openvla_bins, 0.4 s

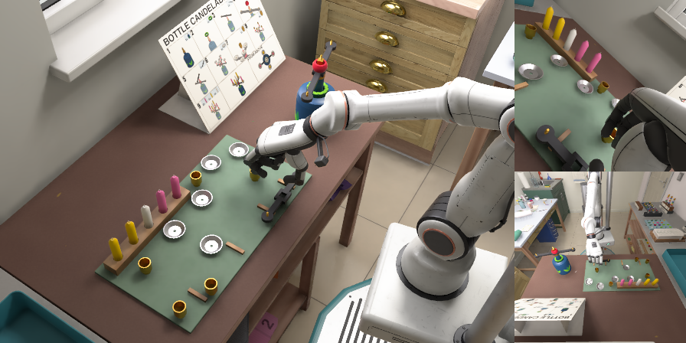R 46 21 1444, -3 67 74, -95 -24 18, 23, tips 23 36 154, 24 98 156, 9 62 105, -14 57 94, -30 56 85. Camera 1934, 1 -66 -75

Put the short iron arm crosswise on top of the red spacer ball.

142 139 122 128 153 158 43 128 128 128 128 128 128 128 128 128 128 128 128 128 128 128
